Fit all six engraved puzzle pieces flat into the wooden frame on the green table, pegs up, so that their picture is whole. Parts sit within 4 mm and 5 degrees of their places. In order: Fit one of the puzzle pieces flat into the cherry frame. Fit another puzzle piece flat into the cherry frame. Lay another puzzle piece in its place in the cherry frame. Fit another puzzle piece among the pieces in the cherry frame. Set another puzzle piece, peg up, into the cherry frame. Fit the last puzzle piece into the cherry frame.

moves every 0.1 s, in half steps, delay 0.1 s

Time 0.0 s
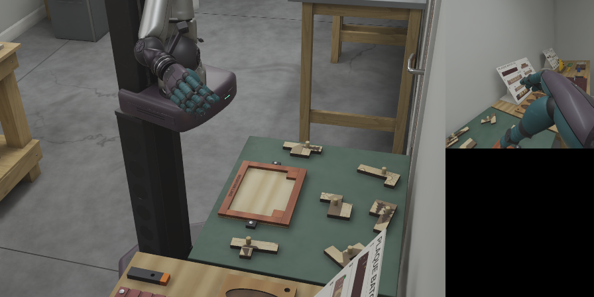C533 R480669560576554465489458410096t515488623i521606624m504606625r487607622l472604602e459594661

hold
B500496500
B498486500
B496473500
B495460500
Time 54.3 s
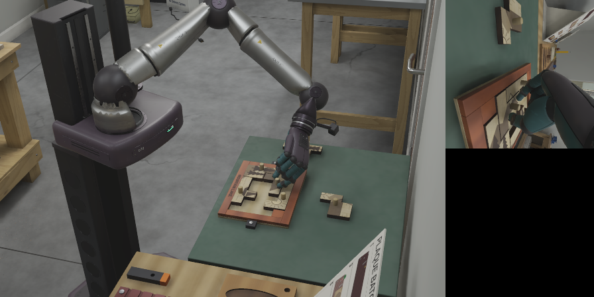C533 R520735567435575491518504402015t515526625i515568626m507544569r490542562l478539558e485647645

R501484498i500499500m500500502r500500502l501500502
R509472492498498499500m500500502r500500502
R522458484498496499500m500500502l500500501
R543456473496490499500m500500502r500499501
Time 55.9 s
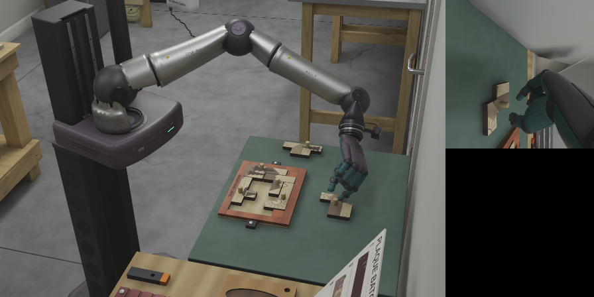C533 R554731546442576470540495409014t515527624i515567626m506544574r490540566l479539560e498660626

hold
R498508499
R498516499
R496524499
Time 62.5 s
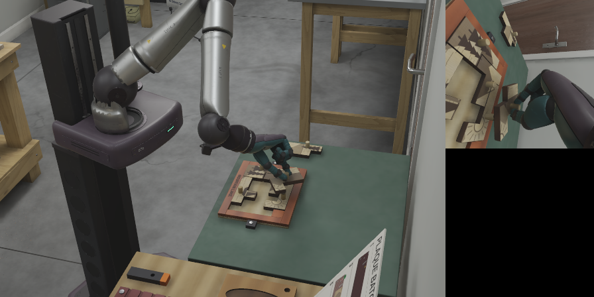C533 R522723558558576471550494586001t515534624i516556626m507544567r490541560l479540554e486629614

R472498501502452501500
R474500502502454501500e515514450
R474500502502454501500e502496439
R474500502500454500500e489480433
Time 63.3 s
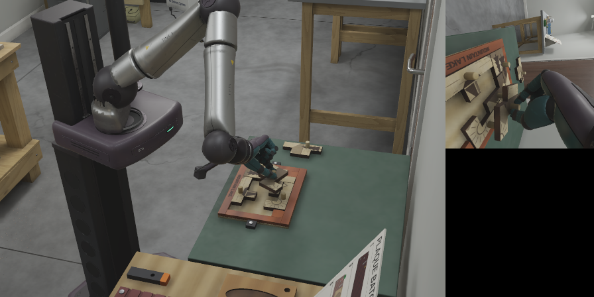C533 R514723561565576508496494600001t515534624i516556626m507544567r490541560l479540554e485627595

R476500502500454500500e488492456
R478506501500456500500e491496459
R482514502500462500500e501508466
R487526502500472500500
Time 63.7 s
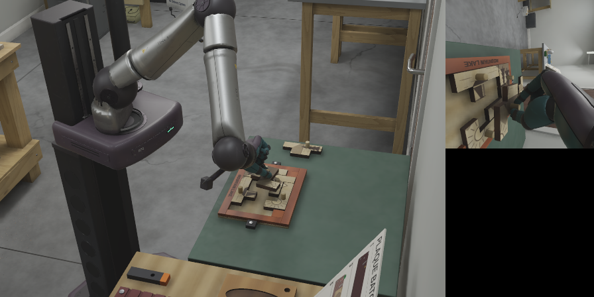C533 R510724562559576527466493594001t515534624i516556626m507544567r490541560l479540554e484626587

R491534501500480500500
R494532500
R496522501
R496512501
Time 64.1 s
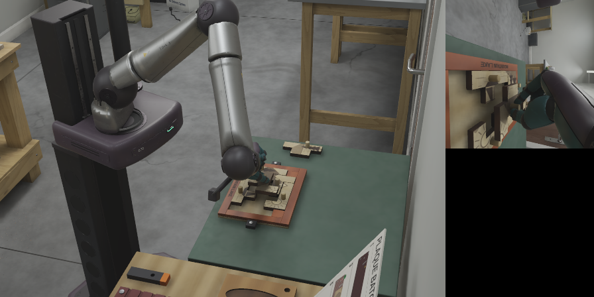C533 R509729562557576532458493591001t515534624i516556626m507544567r490541560l479540554e486630585

hold
hold
hold
R498500499
R498504499502498501500
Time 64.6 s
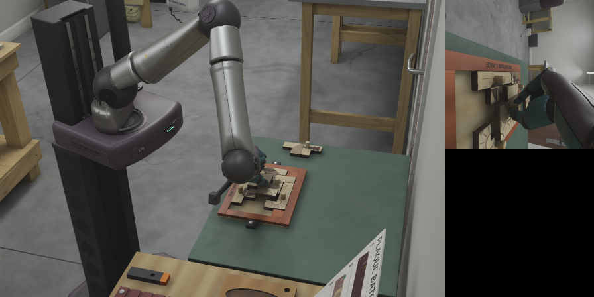C533 R509731562557576532458493591001t515534624i516556626m507544567r490541560l479540554e486631585

R498506499
R498510499
R498512499
R497514501
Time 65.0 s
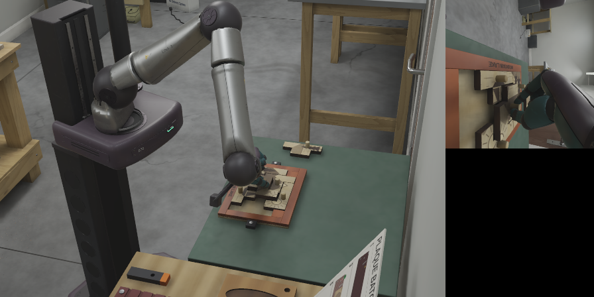C533 R509732562556576533457492590001t515534624i516556626m507544567r490541560l479540554e487632584

R497512501
R497512501t502507498m500500499r500501499
R498508499
R498506499
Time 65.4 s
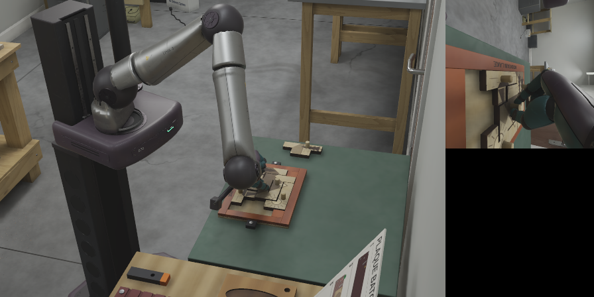C533 R509735563556576533457492590001t516534624i516556626m507544566r490542559l479540554e488633583

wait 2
Rt501505499i501494498
Rt500502500i500498500
Rt500499500i500501500
Rt500497500i499503500
Rt501495499i500505499
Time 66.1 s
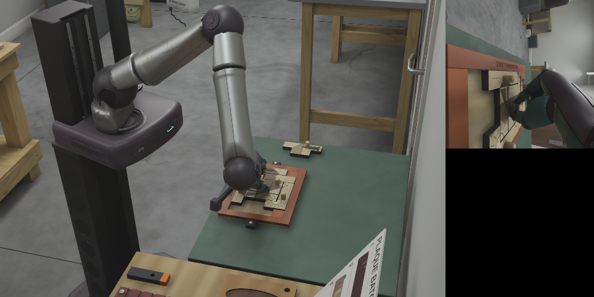C533 R509735563556576533457492590003t515532625i516558627m507544566r490542559l479540554e488634583

Rt500490500i499513499m500499503r500499503l500500502
Rt500494500i500509499m500499505r500499505l500498503
Rt499497500m500500505
R498498499i499500500m500500505r500499503l501499503
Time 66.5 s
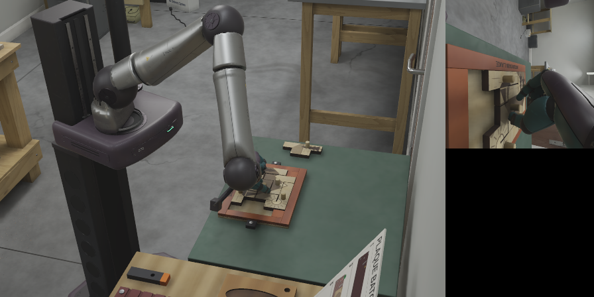C533 R509735563556576533457492590014t516527624i516568625m507543571r490541564l478538557e488634583

R499490502i499499500m500500502r500500502
R501480504m499500502
R509464516500494500500t499500501i500499500r500500501l500500501
R519454530500488500500t500501500
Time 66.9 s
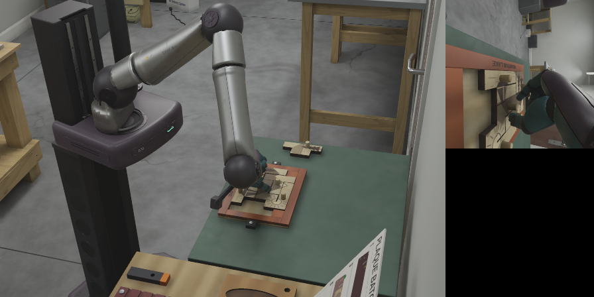C533 R510732564556576533457492590014t515526624i515567625m506543573r490541565l479539559e487632585

R536454550499480502500
R548466569497474501500
R560480584498468499500e505496559
R566490590498466499500e512508559
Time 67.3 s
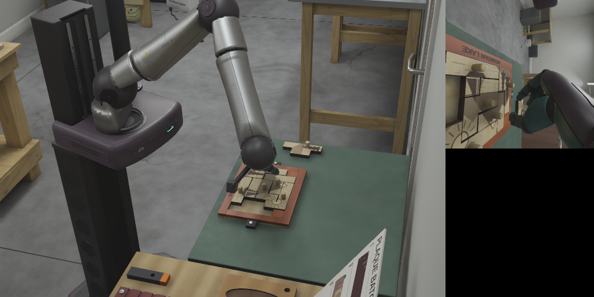C533 R519726576549577541442493581013t515527624i515567626m506543573r491541565l479538559e486628593

R569496594498464499500
R569498595498464499500
R569500595498464499500
R567500595501464498500
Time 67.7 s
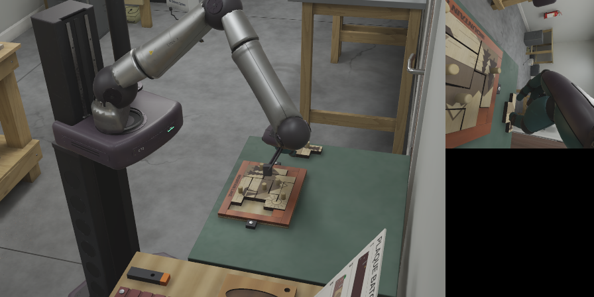C533 R531726593539577550426494567013t515527624i515567626m506543573r491541565l479538559e489631602

R566504590501466498500
R560508584501468498500
R548516569498474499500
R537522553498480499500
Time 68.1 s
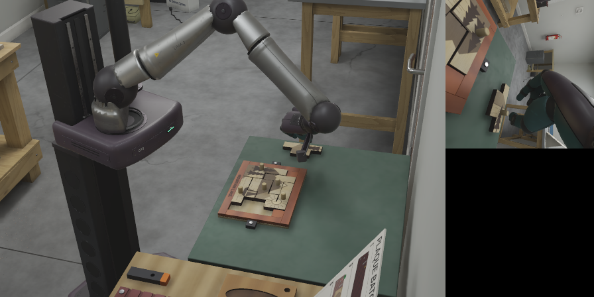C533 R541728607529578556415494552013t515527624i515567626m506543573r491541565l479538559e492637608

R521522532
R509516516501494498500
R501508504
hold
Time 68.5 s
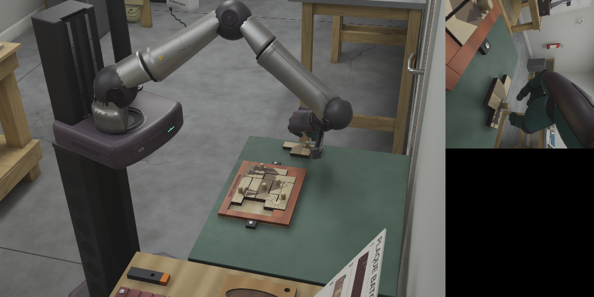C533 R544731611527577557413495548013t515527624i515567626m506543573r491541565l479538559e494641609

R498500499
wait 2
R498508499
R498516499
R498522499
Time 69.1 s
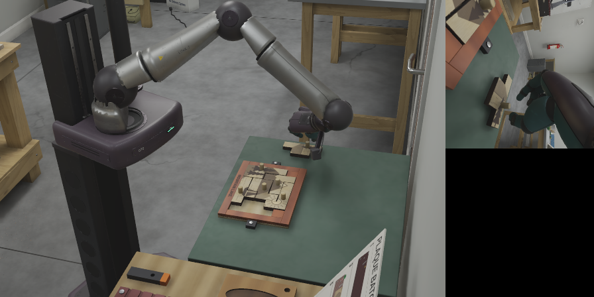C533 R544732611527577557413495548013t515527624i515567626m506543573r491541565l479538559e495642609

R498522499
R496518499
R496514501
hold
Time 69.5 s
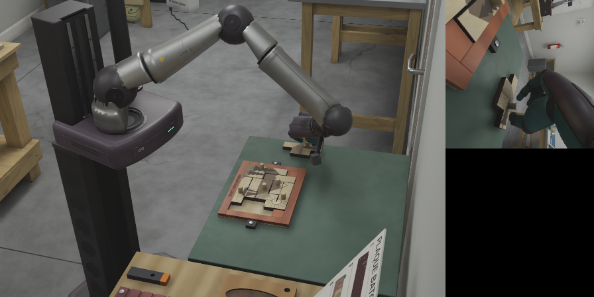C533 R544736610527577557413495548013t515527624i515567626m506543573r491541565l479538559e496644609

hold
hold
R498498499t500504500i500494500
hold
Rt500504500i501494500
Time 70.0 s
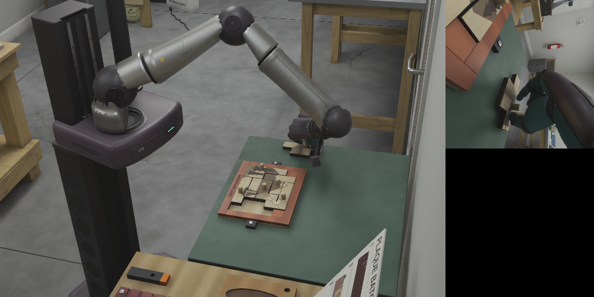C533 R544736611527577557413495548008t515529624i515563626m506543573r491541565l479538559e496644609

Rt500504500i501494500m500500501
Ri501494500
Rt500503500i501494500
Rt500504500i501494500
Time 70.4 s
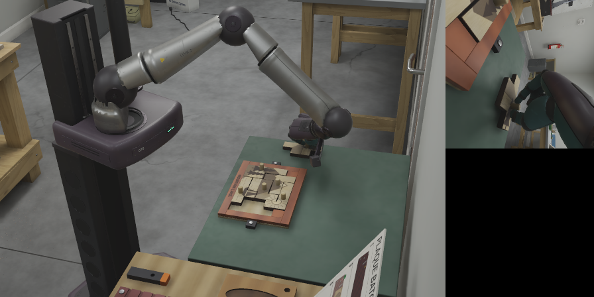C533 R544736611527577557413495548003t515533624i516558626m506543574r491541565l479538559e496644609

Rt500502500i500496499
Rt500505498i500493497m500500497r500500498l500501499
Rr500500497l501501498
Rt501509498i501492498m500500497l501500497
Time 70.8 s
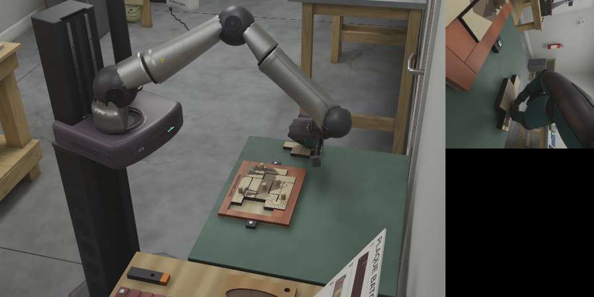C533 R544736610527577557413495548001t515533624i516556626m506543573r491541565l479539558e496644609

R498492499m500500497r499500497l500500497
R498484499m500500497r499500497
R496474499
R496470501t501507498m500500497r500501498l500501498
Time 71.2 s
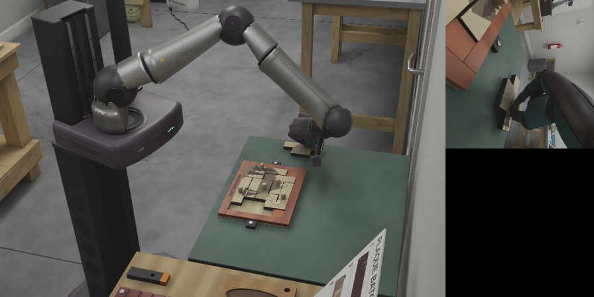C533 R544735610527577557413495548001t515534625i516556626m506543569r490540561l479539555e495643609

R496470501
R498474499
R498482499
hold
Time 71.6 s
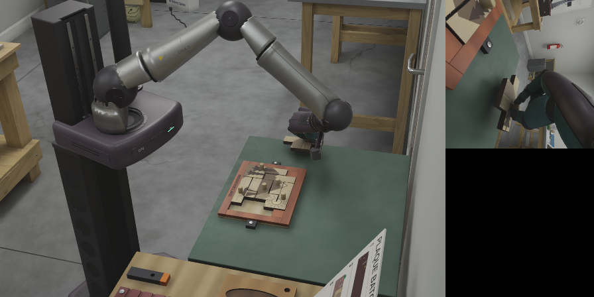C533 R544730611527577557413495548001t515533625i516556626m506543567r490541559l478540554e494640609

hold
hold
R495488496500504500500
R492478493500510500500
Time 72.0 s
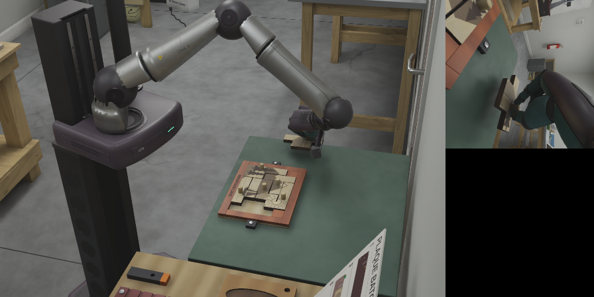C533 R544729611527577557413495549001t515533625i516556626m506543567r490541559l478540554e494640609

R486464487500518500500e482468504
R481458483500526500500
R474464476500534500500
R472478471500542500500
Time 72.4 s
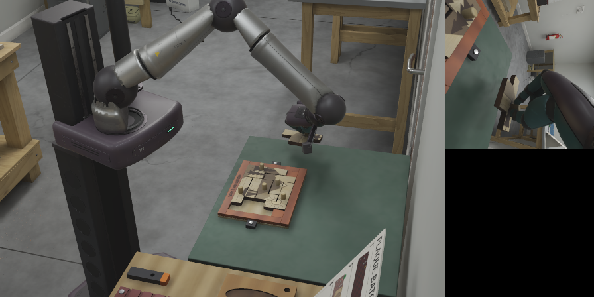C533 R541723607537578551423495563001t515533625i516556626m506543567r490541559l478540554e490633609

R471490469500544500500
R471496469500546500500
R468498470499546502500
R468498470499546502500
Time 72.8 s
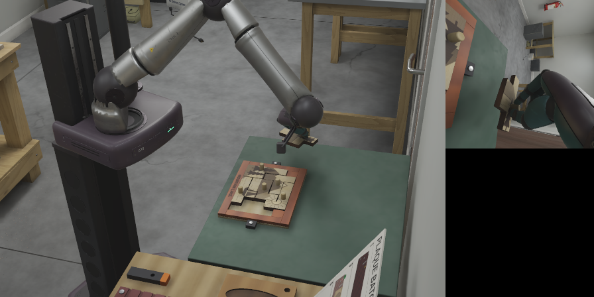C533 R537722602548578541440495580001t515533625i516556626m506543567r490541559l478540554e485626609

R470498471500546500500
R471498469500546500500
R471498469500546500500
R472498471500544500500e475474504
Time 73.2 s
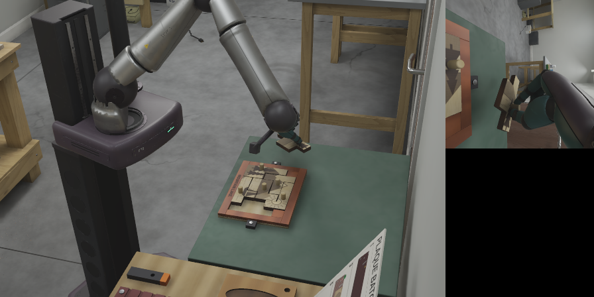C533 R533722596557578526465494593001t515533625i516556626m506543567r490541559l478540554e480620608

R472498471500544500500e477476507
R472498471500546500500
R472498471500546500500
R472498471500546500500
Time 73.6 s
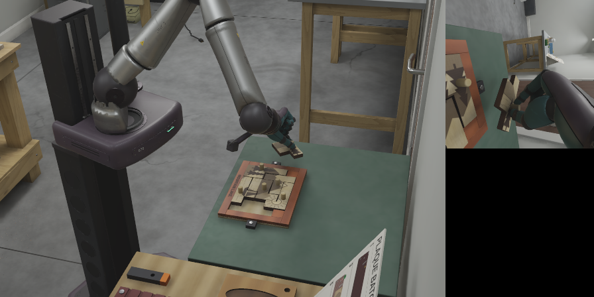C533 R528722590562578508495494600001t515533625i516556626m506543567r490541559l478540554e475616609

R474498472500546500500
R474498472500546500500
R476498473500546500500
R474498470500546500500
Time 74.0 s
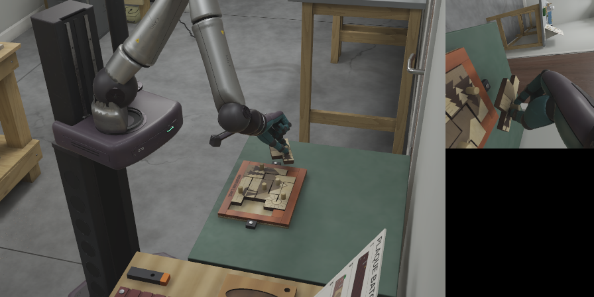C533 R524722584562578491522494597001t515533625i516556626m506543567r490541559l478540554e470611609

R474498470500546500500
R474498470502546501500e477484511
R476498473502546501500
R476498471500546500500
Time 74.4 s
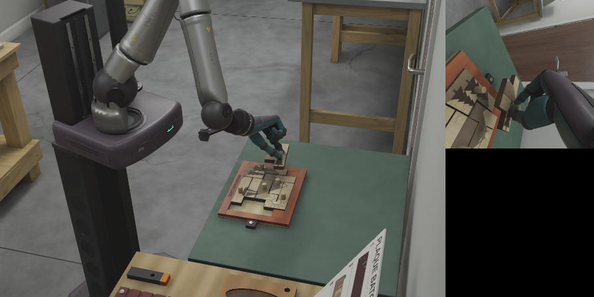C533 R520722579557579477545493589001t515533625i516556626m506543567r490541559l478540554e466608611

R476498471500546500500
R475498468500546500500
R476498471500546500500
R476500471500546500500
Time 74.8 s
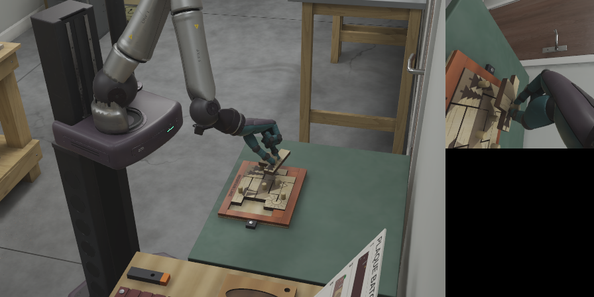C533 R516722573547579460571493571001t515533625i516556626m506543567r490541559l478540554e462606613

R476500471500546500500
R477498469500546500500
R479498468500546500500e486498529
R478498467500546500500e488502534
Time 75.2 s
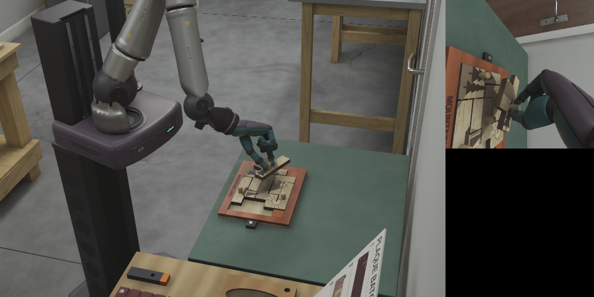C533 R512722568536579450585493551001t515533625i516556626m506543567r490541559l478540554e459604616

R479498468500546500500
R477498469500546500500
R478498467500546500500
R478498467498546499500
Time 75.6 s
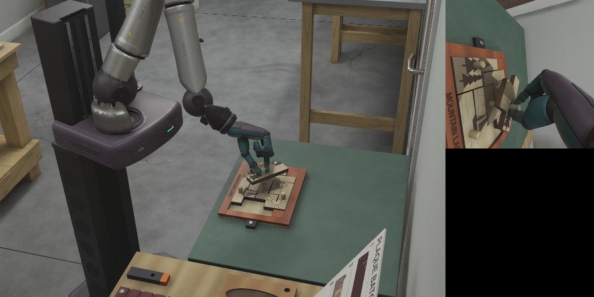C533 R508722562521579443596493526001t515533625i516556626m506543567r490541559l478540554e457605622

R479498468498546499500
R479498468500546500500
R479498468501546498500
R480500466501546498500
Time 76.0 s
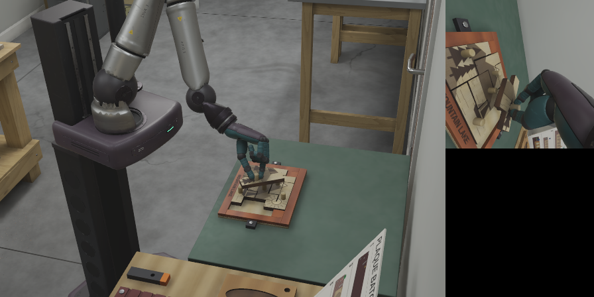C533 R504722556505579439600493498001t515533625i516556626m506543567r490541559l478540554e457608630

R480500466498546499500
R480502466500546500500
R480510466500544500500
R481520468501542498500
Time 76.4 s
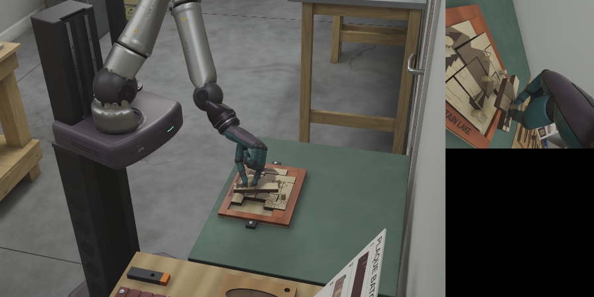C533 R500723550488580441596493471001t515533625i516556626m506543567r490541559l478540554e461614639

R484532471498536499500
R486538478498528499500
R490534486
R492524491500508500500
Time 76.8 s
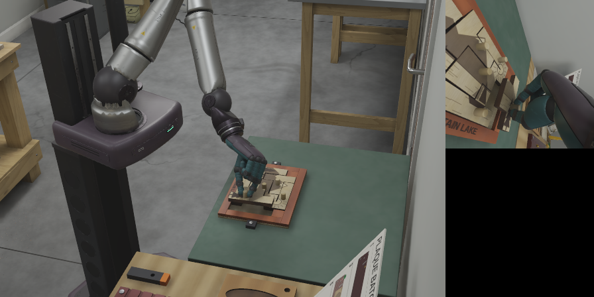C533 R498729546478579443589492454001t515533625i516556626m506543567r490541559l478540554e469625646

R495512496
hold
hold
hold
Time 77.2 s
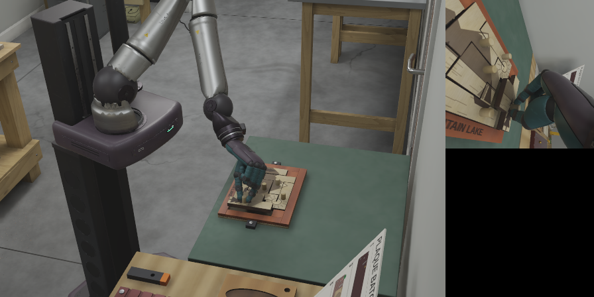C533 R497731546477579443588492453001t515533625i516556626m506543567r490541559l478540554e471627646

hold
R499500497
R499504497501500498500
R499508497
R498510499
R498512499
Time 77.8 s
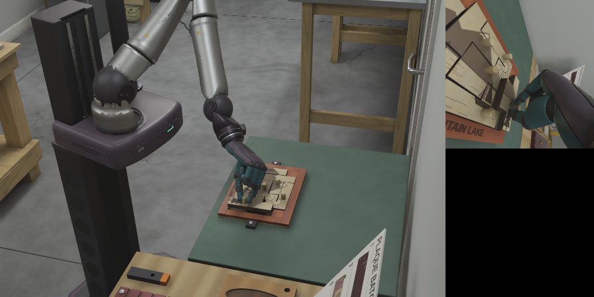C533 R498732546477579444588492453001t515533625i516556626m506543567r490541559l478540554e472628645

R498514499
R498514499
R498512499
R498508499
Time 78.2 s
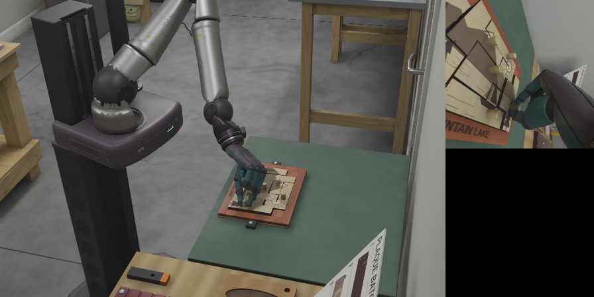C533 R498734546477579444588492453001t515533625i516556626m506543567r490541559l478540554e474630645

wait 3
Rt501504499i501496499
Rt501500500i500499500
Rt500498500i500502500
Rt500496500i499504500
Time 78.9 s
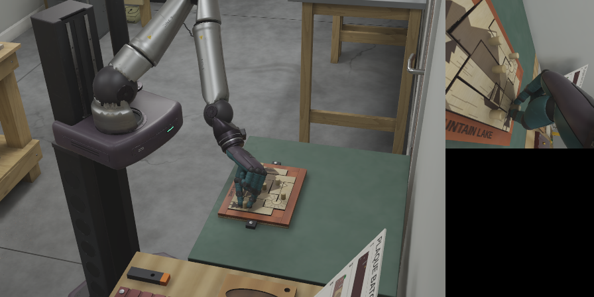C533 R498735546477579444588492453003t515532625i516557627m506543567r490541559l478540554e474630645

Rt500490500i499513499m500500502r500500502l500500502
Rt500487499i499515498m500499503r500500503l501499502
Rt501487499i500510499m500499504r500500503l501498503
Rt501491499i500503500m500499503r500500503l501499503
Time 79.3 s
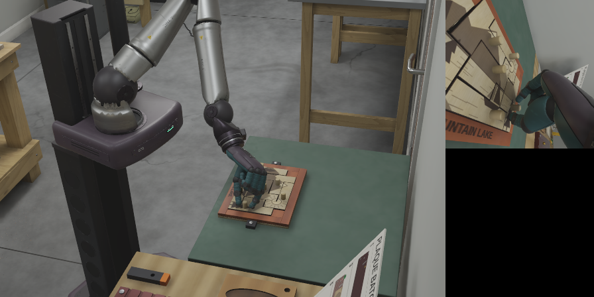C533 R498735546477579444588492453020t514521624i515570625m506542570r490541562l479539556e474630645

Rm500500502l500500502
Ri500498500m500500502r500500502l500500502
Rt502499501r500500502
Rt502501501m500501502l500500502
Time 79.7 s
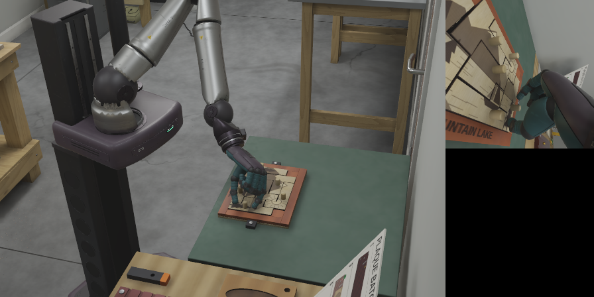C533 R498735546477580444588492453023t515518624i515569625m506543573r490540566l478539560e474630645

Rt502502501r500499501
Rt502503501r500499501
Rm500501501
Rt502504500
hold
Rt502504500
hold
Rt502503500
Rt502503500
hold
R496494499
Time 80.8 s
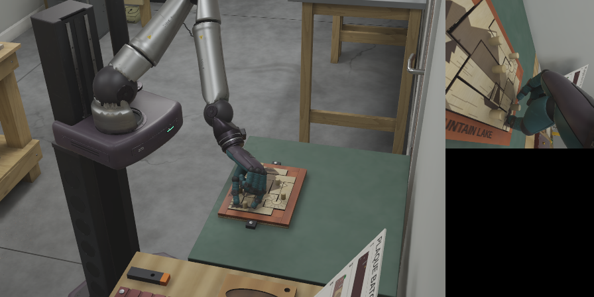C533 R498735546477579444588492453019t515522625i515569625m506543574r490540566l478539560e474630645

R496484499
R490468503
R482448511t499502500
R476434515t499501500
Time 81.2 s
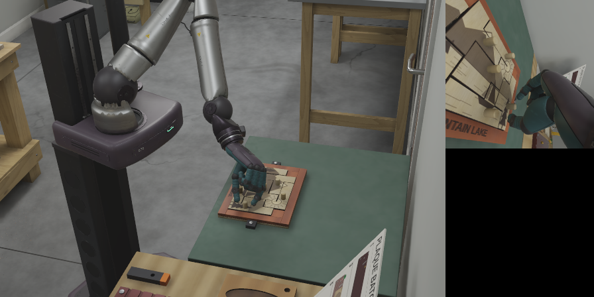C533 R496729547478580444588492454017t516524625i515569625m506543574r490540566l478539560e470626646

R476426515
R482426511
R490426505
R494426500
